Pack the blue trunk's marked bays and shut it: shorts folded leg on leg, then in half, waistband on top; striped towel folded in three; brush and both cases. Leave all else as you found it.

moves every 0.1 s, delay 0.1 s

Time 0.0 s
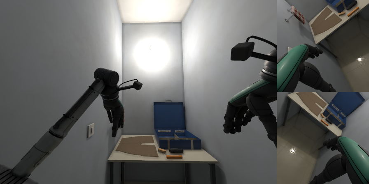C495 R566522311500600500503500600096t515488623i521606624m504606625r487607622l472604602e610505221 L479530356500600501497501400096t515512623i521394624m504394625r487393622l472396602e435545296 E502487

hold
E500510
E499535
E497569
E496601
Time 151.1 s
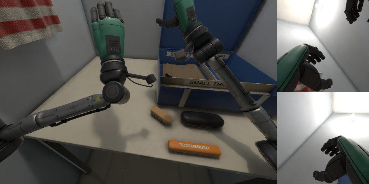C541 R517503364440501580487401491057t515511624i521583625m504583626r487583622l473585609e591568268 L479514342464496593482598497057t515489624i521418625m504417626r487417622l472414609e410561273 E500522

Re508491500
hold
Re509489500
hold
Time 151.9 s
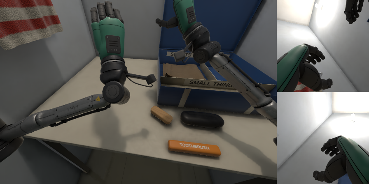C541 R517504364441500580487401491057t515511624i521583625m504583626r487583622l473585609e598560268 L479514342464496593482598497057t515489624i521418625m504417626r487417622l472414609e410561273 E500522

Re513474499
R501499500499500500500e510480499
hold
hold
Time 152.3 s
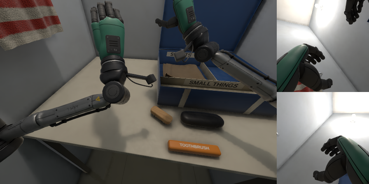C541 R517503364440501580487401491057t515511624i521583625m504583626r487583622l473585609e603550268 L479514342464496593482598497057t515489624i521418625m504417626r487417622l472414609e410561273 E500522

hold
hold
R500502501502501503500 L503500496503499499500
R501504503504502505500 L507501494506499499500
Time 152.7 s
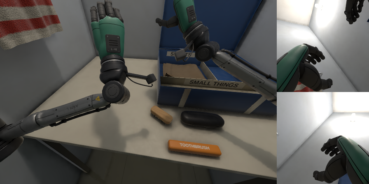C541 R517503364440501580487401492057t515511624i521583625m504583626r487583622l473585609e603550268 L479513342464496593482598497057t515489624i521418625m504417626r487417622l472414609e410561273 E500522

R501505505504502507500 L509501493507499499500
R501504504504502507500 L509500492507499499500
R501505504504503507500 L508500492507499498500
R501504504504503507500 L509501492507499498500
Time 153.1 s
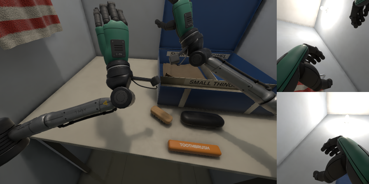C541 R518505366443492582495401487057t515511624i521583625m504583626r487583622l473585609e600554269 L482513339463489592484598506057t515489624i521418625m504417625r487417622l472414609e414562274 E500522

R501505504504502507500 L509501492507499499500
R501505504504502507500 L509501492507499499500
R501505505504503507500 L508500492507499499500
R501504505504503507500 L508500492507499498500
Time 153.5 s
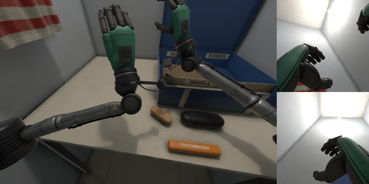C541 R518507367447481583505402481057t515511624i521583625m504583626r487583622l473585609e596558270 L485514335461480590486598515057t515489624i521418625m504417626r487417622l472414609e418564275 E500522

R501504504504502507500 L508500493507499499500
R501505504504502506500 L508501493507499499500e509498503
L505500496
R500500500501501501500 L502499498
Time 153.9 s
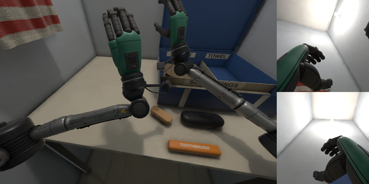C541 R519509369452472583513404475057t515511624i521583625m504583626r487583622l473585609e591561272 L489514332459472587487596525057t515489624i521418625m504417626r487417622l472414609e421565276 E500522

hold
hold
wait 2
R499499499
hold
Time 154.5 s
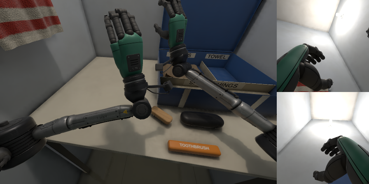C541 R519509370453471583514404474057t515511624i521583625m504583626r487583622l473585609e590562273 L489514332459471587487596526057t515489624i521418625m504417626r487417622l472414609e422565277 E500522

hold
hold
Re503494502
Re507486503
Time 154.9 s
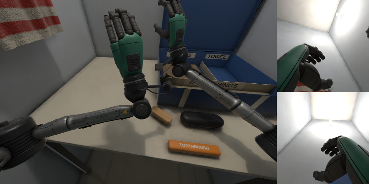C541 R519509370453471583514404474057t515511624i521583625m504583626r487583622l473585609e590562273 L489514332459471587487596526057t515489624i521418625m504417626r487417622l472414609e422565277 E500522

Re508480504
Re508477504
Re507476504
R499500500e506477504
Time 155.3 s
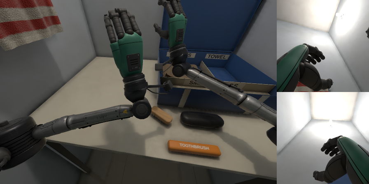C541 R519509370453470583514404474057t515511624i521583625m504583626r487583622l473585609e593554274 L489514332459471587487596526057t515489624i521418625m504417626r487417622l472414609e422565277 E500522

Re504479503
R500500500
hold
hold
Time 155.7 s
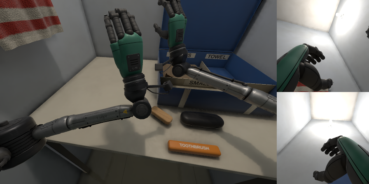C541 R519509370453470583514404474057t515511624i521583625m504583626r487583622l473585609e595547275 L489514332459471587487596526057t515489624i521418625m504417626r487417622l472414609e422565277 E500522

hold
hold
R499493498e496511497 L501494498501500500500e506513491
R499482496501499500500e487524492 L501484496e514524478
R500474496e478526488 L500477496501500500500e520522468
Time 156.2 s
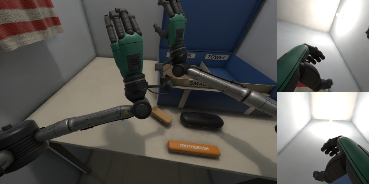C541 R519508370453471583514404474057t515511624i521583625m504583626r487583622l473585609e594550275 L490513332459471586487596527057t515489624i521418625m504417626r487417622l472414609e423568276 E500522

R502475498501501501500e472518486 L499476497e521511467
R502483500500501501500e470510487 L500482500e519503469
R501494503e472512489 L500493503e517505474
R501503504499500500500e479514493 L500501504499501500500e512509483
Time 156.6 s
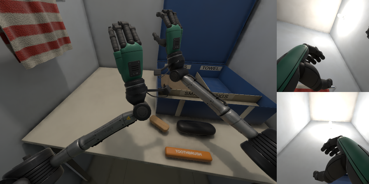C537 R519511375453470583514405473057t515511624i521583625m504583626r487583622l473585609e584570276 L489516338459470586487595527057t515489624i521418625m504417626r487417622l472414609e431586270 E500522

Re489512497 L500504503
L500500501500500500500
hold
hold
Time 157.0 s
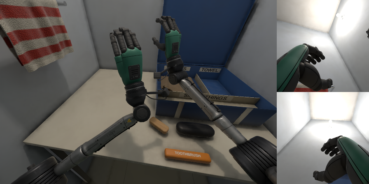C537 R519514377453471583514404474057t515511624i521583625m504583626r487583622l473585609e578575274 L489519339459471587487596526057t515489624i521418625m504417626r487417622l472414609e434589265 E500522

Re503496501
Re510490503
R500499500e515484504
Re516481505
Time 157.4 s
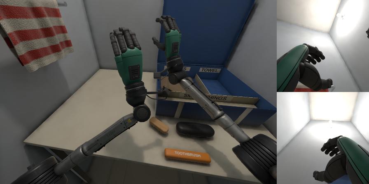C537 R519513377453470583514405474057t515511624i521583625m504583626r487583622l473585609e580573275 L489519339459471587487596526057t515489624i521418625m504417626r487417622l472414609e434589266 E500522

Re515479504
R499499499e514478504
Re512478504
R500500500
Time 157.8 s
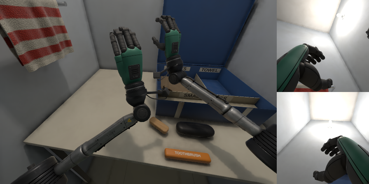C537 R519513376453470583514405474057t515511624i521583625m504583626r487583622l473585609e586564277 L489518339459471587487596526057t515489624i521418625m504417626r487417622l472414609e434589266 E500522

hold
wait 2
B500500502
B501499510
B503498523
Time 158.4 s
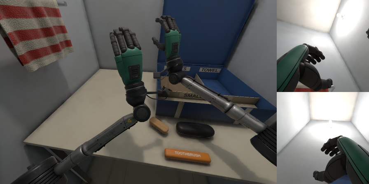C537 R519513377453470583514405474057t515511624i521583625m504583626r487583622l473585609e588561277 L489518339459471587487596526057t515489624i521418625m504417626r487417622l472414609e434589266 E500522

B505497539
B507496552
B509495563
B510494570
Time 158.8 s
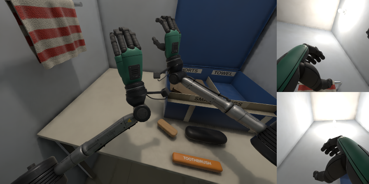C537 R519513377453470583514405474057t515511624i521583625m504583626r487583622l473585609e588561277 L489518339459471586487596526057t515489624i521418625m504417626r487417622l472414609e434589266 E500522

B510494575
B510494575
B509494573
B509494568
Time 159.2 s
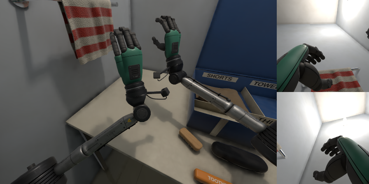C537 R519513377453470583514405474057t515511624i521583625m504583626r487583622l473585609e588561277 L489518339459471587487596526057t515489624i521418625m504417626r487417622l472414609e434589266 E500522

B508495559
B506496547
B504498534
B502499519
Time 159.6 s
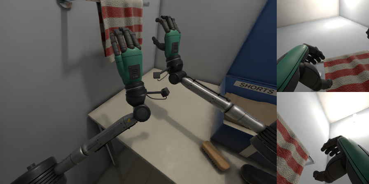C537 R519514377453470583514404474057t515511624i521583625m504583626r487583622l473585609e588561277 L489518339459471587487596526057t515489624i521418625m504417626r487417622l472414609e434589266 E500522

hold
hold
hold
hold
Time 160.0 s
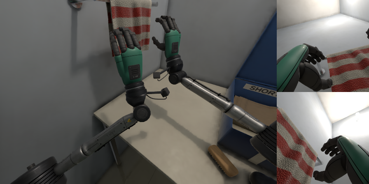C537 R519513377453470583514405474057t515511624i521583625m504583626r487583622l473585609e588561277 L489518339459471587487596526057t515489624i521418625m504417626r487417622l472414609e434589266 E500522

hold
E500497
E505482
E512457
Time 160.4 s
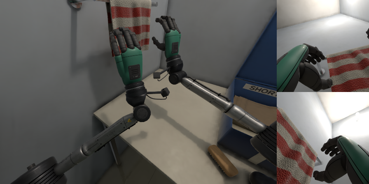C537 R519514377453470583514404474057t515511624i521583625m504583626r487583622l473585609e588561277 L489518339459471587487596526057t515489624i521418625m504417626r487417622l472414609e435589266 E500522

E519436
E519433
E514452
hold
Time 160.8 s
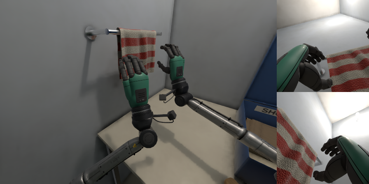C525 R527518374458470586513405473057t515511624i521583625m504583626r487583622l473585609e591566271 L496523338464471589489596527057t515489624i521418625m504417626r487417622l472414609e437594268 E503510

hold
hold
hold
hold
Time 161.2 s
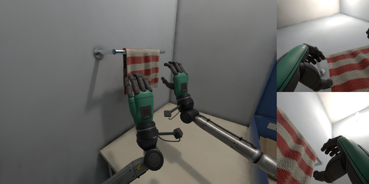C520 R531521373460470587512405473057t515511624i521583625m504583626r487583622l473585609e592569268 L498526338466471590489596527057t515489624i521418625m504417625r487417622l472414609e438596269 E505505

hold
R499512500 L500510500501500500500
R498525501501500501500 L499520501
R497532502502500501500 L499526501502500501500
R497531502 L499526501
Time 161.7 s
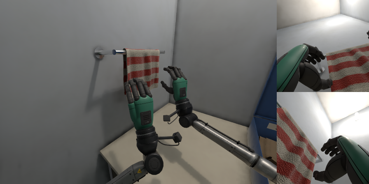C520 R531527373460469587513405472057t515511624i521583625m504583626r487583622l473585609e591570268 L498531338467470589489595528057t515489624i521418625m504417626r487417622l472414609e437597268 E505505

R497531502501500501500 L499526501502500501500
R498531502501500501500 L499525501
R497530502502500501500e489506503 L499525502502499500500
R497529502 L499524501
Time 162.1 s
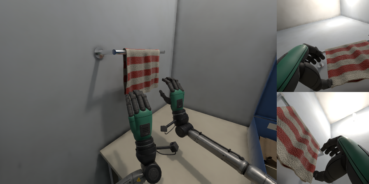C520 R530540374461467586514406470057t515511624i521583625m504583626r487583622l473585609e587575268 L498542338467467588488594531057t515489624i521418625m504417625r487417622l472414609e435599266 E505505

R498518501 L500515500501500500500
hold
hold
L499499500
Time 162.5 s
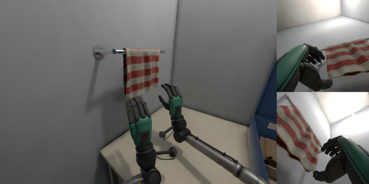C520 R529546374461466585514406469057t515511624i521583625m504583626r487583622l473585609e584576269 L498547338467466588488594532057t515489624i521418625m504417626r487417622l472414609e434599265 E505505

Rt500498500i500502500m500503500r500502500l500503500 Lt500502500i500497500m500498500r500498500l500498500
R498498501501500500500t500492500i500507500m500508500r500508500l500508499 L499498502500500501500t500508500i500492500m500492500r500492500l501497500
R496496501502501501500t500487500i500513500m500513500r500513500l500511497 L499496503501500501500t500513500i500487500m500487500r500487500l501493499
R495495501502502501500t500488500i500512500m500512500r500512500l500509496 L498494504502500501500t500512500i500488500m500488500r500488500l501492498
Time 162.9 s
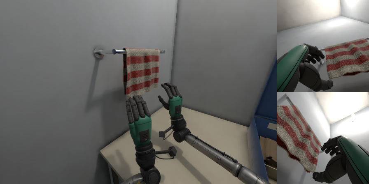C520 R528546374461465585514406468068t515505625i521588625m504588626r487589622l472592608e583576269 L498546339467465588487594532068t515494624i521412625m504411626r487411622l473411609e434599265 E505505

R496495502502503501500 L498495504502500501500l500493497
R496495502502503501500 L499495504502500501500t500503500l499495498
R495495502502503501500 L499495503502500500500
R496495502 L498494503502500500500
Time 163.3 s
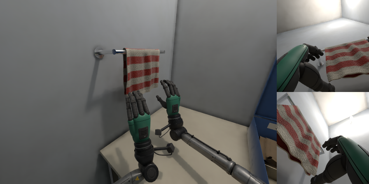C520 R527544375465462586514408465087t515496624i521598625m504598626r487598622l472599605e580576270 L497544341467462587486593535087t515504624i521402625m504402626r487402622l473404606e434598266 E505505

R496495502502502501500 L498494503502500501500
R496495502502503501500 L499495504502500501500
R495496502502503500500 L499495504502500501500
R495496502502502500500 L499495504
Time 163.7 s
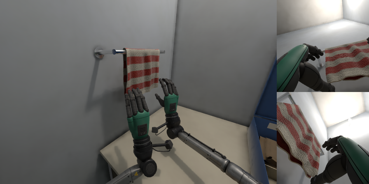C520 R525542376469459586514409462087t515496624i521598625m504598626r487598622l472599605e577576272 L497542342468460586486592538088t515504624i521402625m504402626r487402622l472401605e434597268 E505505

R496496502502502501500 L498495504502500500500
R496496506 L497496507
R495497510 L496497510
R495497512 L495498512
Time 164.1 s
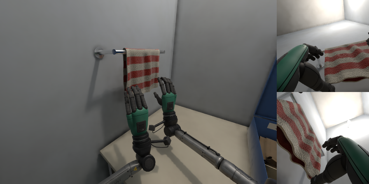C520 R523541378471457586514410460087t515496624i521598625m504598626r487598622l472599605e573575274 L496540345468458585485591540088t515504624i521402625m504402626r487402622l472401605e434595269 E505505

R496498512 L495498512
R496498513 L495497512
R495498513 L495497512
R495498512 L495498512
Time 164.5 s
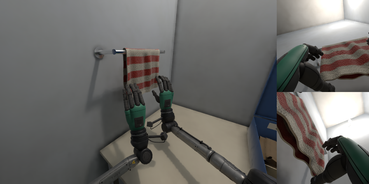C520 R521540383471457586514410460087t515496624i521598625m504598626r487598622l472599605e566572277 L494539350468458585485591540088t515504624i521402625m504402626r487402622l472401605e434594271 E505505

R496497511 L495497511
R498493507 L497493507
R499489502 L499489502
R501486500 L501487499
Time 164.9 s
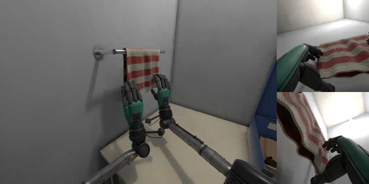C520 R520538387470457586514410460087t515496624i521598625m504598626r487598622l472599605e558568280 L492538354468458585485591540088t515504624i521402625m504402626r487402622l472401605e434592273 E505505

R501487499 L501487499
R500491499 L500491500
hold
hold
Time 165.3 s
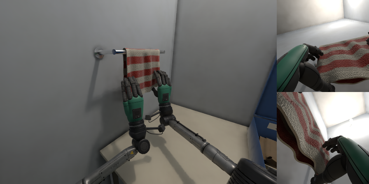C520 R520534387471458586514409460087t515496624i521598625m504598626r487598622l472599605e561567280 L492534354468458585485591539088t515504624i521402625m504402626r487402622l472401605e434591274 E505505

R500500500
L500500499
hold
hold
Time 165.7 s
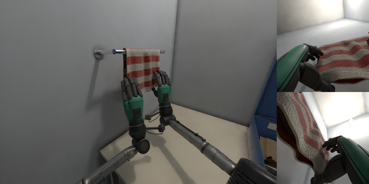C520 R520534387471457586514410460087t515496624i521598625m504598626r487598622l472599605e560567280 L492534354468458585485591539088t515504624i521402625m504402626r487402622l472401605e434591274 E505505

R500500500t500502500i500497500m500498500r500498500l500486504 L500500500t500497500i500503500m500502500r500501500l500502501
R500501500t500505500i500495500m500496500r500495500l500484504 L500501500t500495500i500505500m500504500r500504500l500504502
R500501500i500495500m500496500l500487503 Lm500504500
R500502499t500504500i500495500m500496500r500495500l500493501 L500501499t500496500i500504500m500504500r500504500l500504502
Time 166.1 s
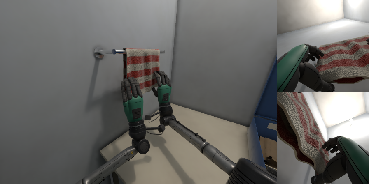C520 R520534387471457586514410460080t515499625i521594625m504595626r487595622l472585609e560567280 L492534354468458585485591539080t515501624i521406625m504405626r487404622l472404607e434591274 E505505

Rt500504500i500495500m500495500r500495500l500495500 L500502499t500495500i500505500m500505500r500504500l501504502
R500501500t500504500i500495500m500495500r500495500l500496500 Lm500505500l501504502
R500501500t500504500i500495500m500495500r500495500l500496500 L500501500t500496500i500505500m500505500r500504500l500505501
Rt500504500i500495500m500495500r500495500l500495500 L500501500t500496500i500505500m500505500r500504500l500505501
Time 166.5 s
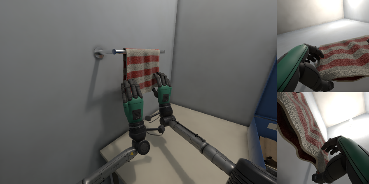C520 R520535387471457586514409460070t515504625i521588625m504589626r487588622l472578609e560567280 L492535354468458585485591539070t515496624i521411625m504411626r487409622l473410609e434591273 E505505

R500502499t500504500i500495500m500495500r500495500 L500502500t500496500i500505500m500505500r500504500l500505500
Rt500504500i500495500m500495500r500495500l500495500 Lt500496500i500505500m500505500r500504500l500505500
R500502500t500504500i500495500m500495500r500495500l500495500 L500501500t500496500i500505500m500505500r500504500l500504500
Rt500505500i500495500m500495500r500495500l500495500 L500501500t500496500i500505500m500505500r500504500l500504500
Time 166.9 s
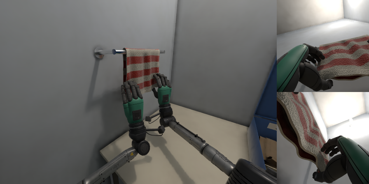C520 R520536387471458586514409460058t515509625i521581625m504583626r487582622l472572609e560568280 L492535354468458585485591539059t515491624i521418625m504417626r487414622l473417609e434591273 E505505

R499501500t500505500i500495500m500495500r500495500l500495500 L500502499t500496500i500505500m500505500r500505500l500504500
R500501499t500505500i500495500m500494500r500495500l500495500 L500502499t500496500i500505500m500506500r500505500l500504500
R500501499t500505500i500495500m500494500r500495500l500495500 Lt500496500i500505500m500506500r500505500l500504500
R501501500t500505500i500495500m500494500r500495500l500494500 L500501500t500496500i500505500m500506500r500505500l500504500
